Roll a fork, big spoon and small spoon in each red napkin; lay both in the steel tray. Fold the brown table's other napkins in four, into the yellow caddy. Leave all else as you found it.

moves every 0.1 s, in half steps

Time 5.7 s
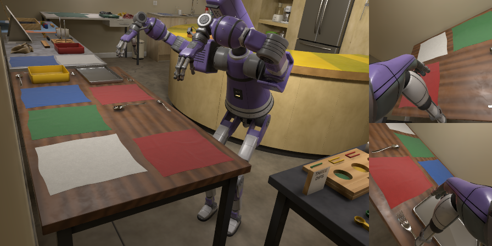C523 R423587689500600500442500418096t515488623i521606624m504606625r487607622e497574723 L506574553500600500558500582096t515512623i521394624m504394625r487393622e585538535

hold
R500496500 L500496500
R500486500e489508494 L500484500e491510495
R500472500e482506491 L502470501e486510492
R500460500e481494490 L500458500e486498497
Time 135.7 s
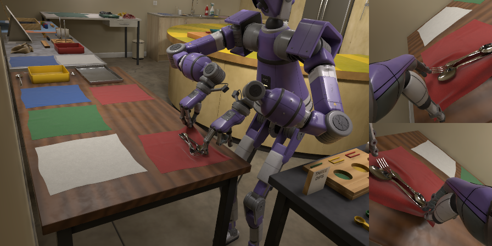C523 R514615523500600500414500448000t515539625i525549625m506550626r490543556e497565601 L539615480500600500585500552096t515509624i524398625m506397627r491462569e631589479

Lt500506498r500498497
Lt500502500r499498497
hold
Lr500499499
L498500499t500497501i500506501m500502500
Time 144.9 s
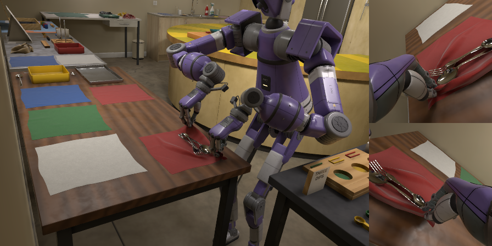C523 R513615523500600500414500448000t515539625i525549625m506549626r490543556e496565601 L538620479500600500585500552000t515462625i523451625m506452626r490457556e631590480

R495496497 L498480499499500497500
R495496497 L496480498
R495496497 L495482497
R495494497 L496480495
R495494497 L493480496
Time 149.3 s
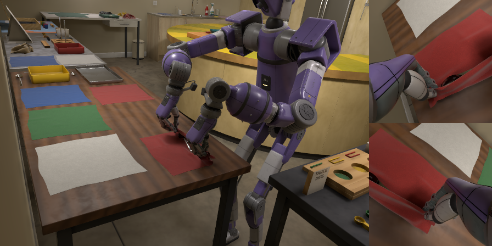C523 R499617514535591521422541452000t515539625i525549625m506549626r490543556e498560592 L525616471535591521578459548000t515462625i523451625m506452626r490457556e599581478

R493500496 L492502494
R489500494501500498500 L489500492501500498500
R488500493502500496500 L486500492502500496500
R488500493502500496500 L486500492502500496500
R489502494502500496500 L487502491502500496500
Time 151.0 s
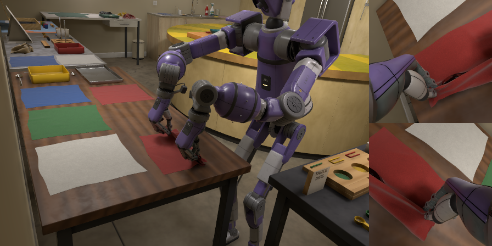C523 R493619511540588525425547454000t515539625i525549625m506549626r490543556e500560586 L518618466540588524575453547000t515462625i523451625m506452626r490457556e589576480

R498504499 L498506499
R498506499 L496508498
R496508498 L496512498
R496508498 L496512498t501487496i499506498m500505497
R496508498 L496512498t501491497i499504498m500503498
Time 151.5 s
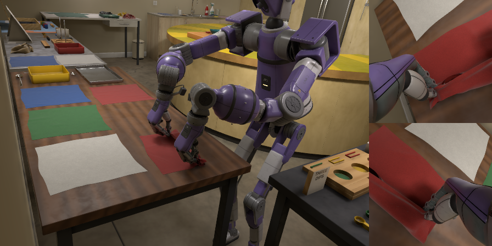C523 R492621511540588525425547454000t515539625i525549625m506549626r490543556e500561585 L517620466540588524575453546000t515462625i524451625m506451626r490457556e588576481

L496508498t501492498r500500502
R498504499 Li499503499r500501503
L498502499
Lt501490497r500501502
hold
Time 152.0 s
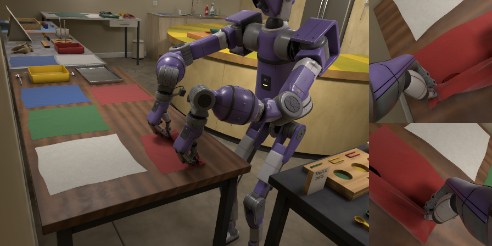C523 R492622510540588525425547454000t515539625i525549625m506549626r490543556e500561585 L516621466540588524575453546000t515463625i524451625m506451626r490458559e587576481

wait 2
Lt501490497
Rt501511496i497496498m499496497r500500501 Lt501492498i499502500m500502499
Rt501502498i499504500m500505499r500499504 Lt500500499i501491502m500494500r500501503
Rt500491499i499514500m500514500r500499507 Lt500508499i501488500m500486500r500501505
Rt500487500i500512499m500515500r500500507 Lt500511499i500484500m500483500r500501506
Rt500487501i500514500m500513500r500499506 Li500484500
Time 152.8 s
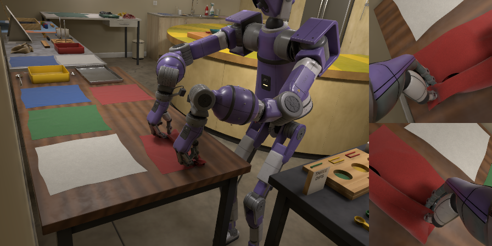C523 R492621510540588525425547454012t515533624i524559625m506560625r490542562e500561585 L516621465540588524575453547013t515468624i524442626m506439625r490460564e587576481

Ri499510501m500509501 Li500490500
Rt500498500i499509501m500507501 Li500496500m500497500
R500504500501500498500i500508501m500506502r500499501 Li500497500
Ri500508501 Li500497500
Ri501508501m501506502
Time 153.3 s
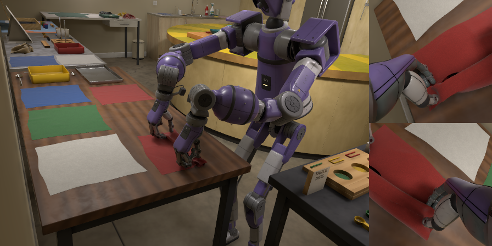C523 R492621510540588525425547454024t515527624i523565624m506566624r490540566e500561585 L517621466540588524575453547025t515474624i524434625m506433625r490460566e588576481

Li500497500
Ri501508502
Ri501507502 Li500497501m500498501
Rm500506502
Li501497501
Ri502508502
hold
Rm500505502
R498504499500500500500 L497498496
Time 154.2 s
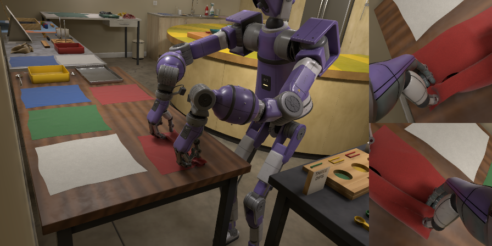C523 R492620510540588525425547454026t515526624i524567625m506568625r490540566e500561585 L517621466540588524575453547026t515474624i524433625m506433625r490460566e588576481

R492494498499500502500e496490500 L495490493499500502500
R485484494497500505500e492484502 L490478490497500505500
R481472492495500509500m500501501 L486470488494502511500i500501500m500501500
R480466491491500513500i499497499m500497499 L484468487491502516500i500502500
R478466490488500518500i499494499m500496499 L480466487490500519500
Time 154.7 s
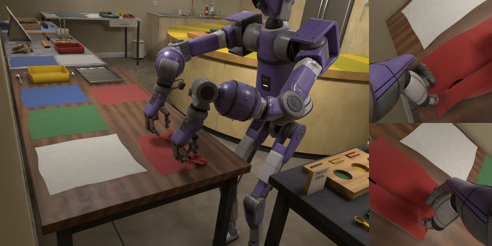C523 R487614508532593520421537452030t515526624i524572626m506570626r490540566e498557586 L513614462532593519579463548027t515474624i524432626m506432626r490460566e588575479

R476470489486500522500i499494499 L475470487489500521500
R474470488486500522500m500498499 L475474484488500523500
R477474488490500519500 L478478486487500520500
R484484491492500514500 L484484491491500513500
R491492495495500509500 L489492494496500507500
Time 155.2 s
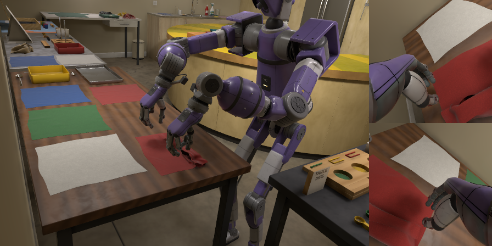C523 R481608505516598510416519449026t515526624i524568625m506567625r490540566e497555589 L507608459516598509584481551026t515474624i524432626m506432626r490460566e591576478

L495498497
L498500499499500502500
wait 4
R500502500
hold
hold
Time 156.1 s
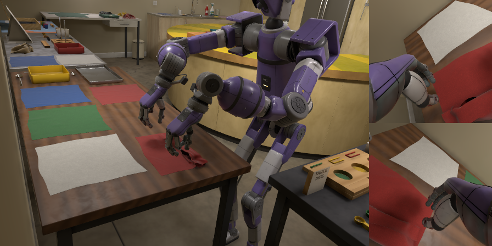C523 R481608505515598510416518449026t515526624i524568625m506567625r490540566e496555589 L506608458515598509584482551026t515474624i524432626m506432626r490460566e591576478

hold
B504501500
B516504500
B531509500
B543512500
B547513500
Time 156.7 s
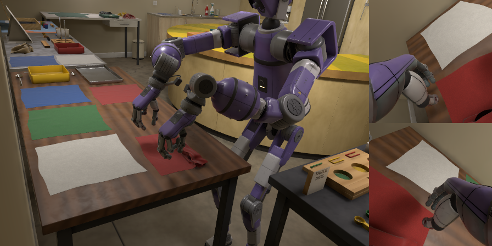C523 R473608496515598509416518449026t515526624i524568625m506567625r490540566e489555580 L499608449515599509584483551026t515474624i524432626m506432626r490460566e583576469

B541511499
B529508499
B513504500
hold
hold
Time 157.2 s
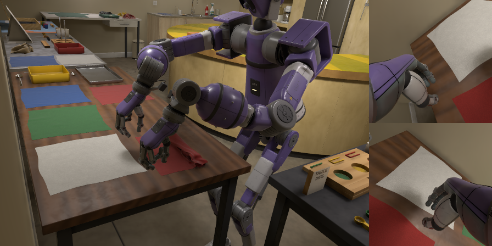C523 R464608485515598510416518449026t515526624i524568625m506567625r490540566e480555569 L490608438515598509584482551026t515474624i524432626m506432626r490460566e574576458

hold
hold
L499504497
hold
hold
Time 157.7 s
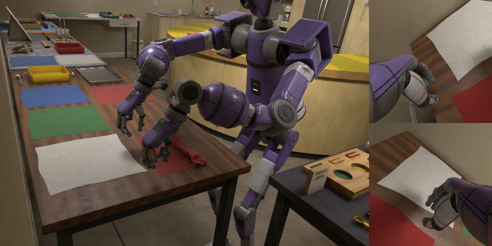C523 R465608485515598510416518449026t515526624i524568625m506567625r490540566e481555570 L490608439515598509584482551026t515474624i524432626m506432626r490460566e575576458

hold
hold
R501500503499492502500t500497500i500503500m500503500 L501500503499508502500t500503501i500497500m500497500
R503500506497484501500 L501500507501516503500t500503501
R503500511497476501500 L501500512500524504500t500502500
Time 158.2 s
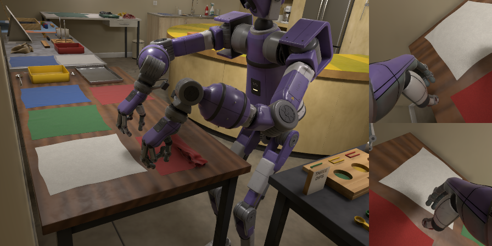C523 R465608486514599510418517445029t515525624i524569625m506569625r490540566e480555571 L490608439515599508586483547029t515475625i524431626m506431626r490460566e576576458

R503500511496472503500 L500500513500530504500
R503502511495470502500 L501502514500532504500
R503502511495470502500 L501502514500532504500
R503502511495470504500 L502502513500530504500
R505502512495470504500 L501502512499530506500
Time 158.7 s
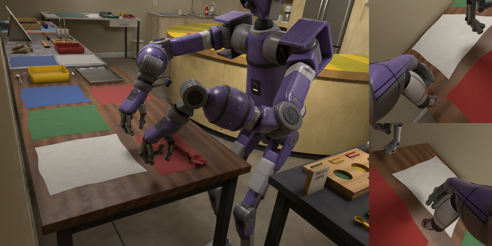C523 R466608489508599509437512423032t515523624i524570625m506570625r490540566e478556579 L491608443512599504597488519032t515476624i524429626m506430626r490460566e579577457

R504504514495468502500 L501504512499532506500
R503504511495468502500 L500504513502532505500
R503504511496470503500 L502504513502532505500
R503504511496470503500e496494520 L503504511500532504500
R504504509495470502500 L501504510500532504500
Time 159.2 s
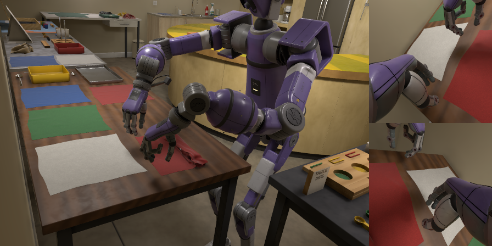C523 R467610492503600507462508408032t515523624i524570625m506570625r490540566e477556586 L491609446507600500599493489032t515476624i524429626m506430626r490460566e580577457

R501502510495470502500 L501504512500530504500
R503506511496470503500 L501504512500530504500
R502506508496470503500 L501506512500532504500
R504506509497470501500 L500506509500532504500
R502508508498470499500 L500508509501532503500
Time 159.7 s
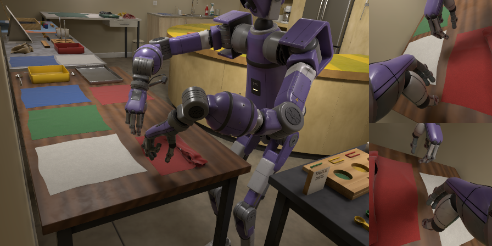C523 R467611494500600503490503401032t515523624i524570625m506570625r490540566e477557591 L491611449503600498592497460032t515476624i524429626m506430626r490460566e579577457

R502510508498470499500 L500510509502532501500
R502512508498470499500 L501512510502532501500
R502514508498470499500 L501514510502530501500
R502516508498470499500 L500516509502530501500
R504520509498470499500 L500518509502532501500
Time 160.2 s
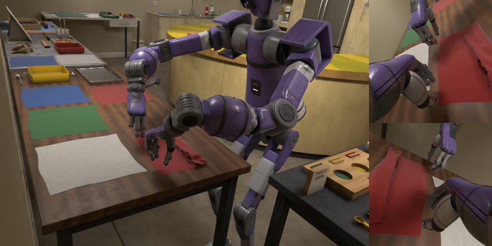C523 R468614497500600501518501402032t515523624i524570625m506570625r490540566e478559591 L491614451501600499576499435032t515476624i524429626m506430626r490460566e574575458

R503520506498470499500 L501520507500532500500
R503520506498470499500 L501520507500532500500
R503520506500470500500 L501520507502530501500
R502516505500478500500 L499516506500524500500
R501510503500486500500 L500510504500516500500
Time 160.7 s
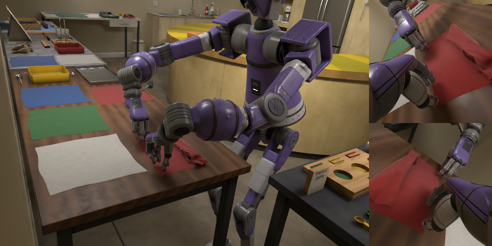C523 R469619498500600500543500410032t515523624i524570625m506570625r490540566e479563588 L491619453500600500555500417032t515476624i524429626m506430626r490460566e567572461

R501506503500492500500 L501504503500508500500
hold
R500500500
hold
L500502500
R500510500 L500510500
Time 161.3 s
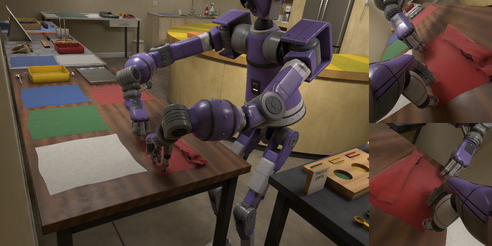C523 R469620499500600500546500411032t515523624i524570625m506570625r490540566e479563587 L491620454500600500552500415032t515476624i524429626m506430626r490460566e566571461

R500520500 L500520500
R500520500 L500518500
R498510499 L500510500
R500510500 L501510498
Li499500500
hold
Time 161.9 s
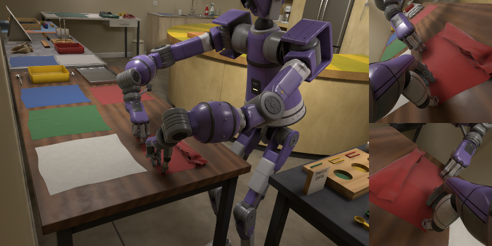C523 R469622498500600500546500411032t515523624i524570625m506570625r490540566e480565586 L491623454500600500552500415032t515477624i523430625m506430625r490460566e565572462

Lm500499500
hold
R500508500m500501501 Lt501500500
L499508497i500499500
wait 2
Rt500501500 Lt500501500
hold
Rm500502500
Rt500503500i500498500m500498500 Lt500498500i500502500m500502500
Rt500505500i500495500m500496500 L500508500t500496500i500504500m500504500
R501508498 Lm500505500
R502508496t500505500i500495500m500495500 L499508502t500496500i500504500m500505500
